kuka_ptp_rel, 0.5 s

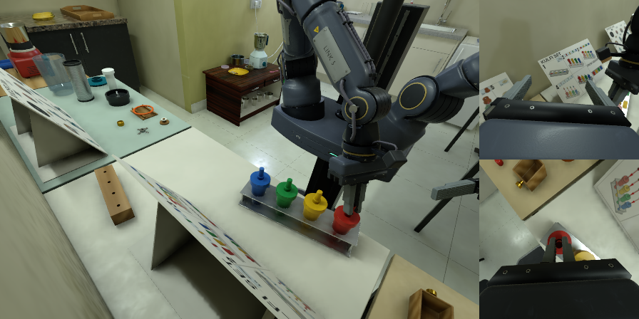R joints -35 55 18 94 -45 34 22, 403 194 928, 19 31 -93, 86 -51 0, 12. L joints 51 16 -2 120 83 76 8, 435 341 1078, 82 -57 -7, -56 -75 -35, 110. Torso joints 533. Base. Camera 830 218 1329, -58 -50 -64, -68 73 5

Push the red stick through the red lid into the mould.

R: PTP_REL {A1 0.08, A2 0.00, A3 0.06, A4 0.00, A5 0.04, A6 -0.03, A7 -0.06}
R: GRIP(23.5)
